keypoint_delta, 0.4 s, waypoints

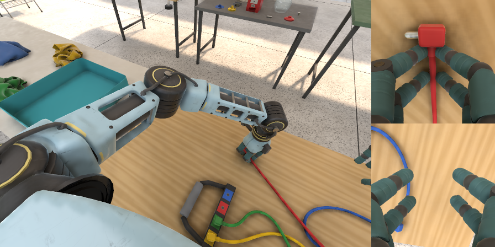R 490 432 171, -24 96 12, 27 -5 96, 42, tips 19 -29 131, 19 29 131, -19 29 131, -19 -30 131. L 237 573 298, 0 100 0, 91 0 41, 5, tips 18 9 132, 19 -13 132, -19 -11 132, -19 11 132. Base. Camera 589, 0 79 62, 100 0 0

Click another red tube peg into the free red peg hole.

R452496543505497474438487483i500500500m500500500r500500500 L500498502494500496503500500t500480489i500526484m500526484r500474484 B500500500
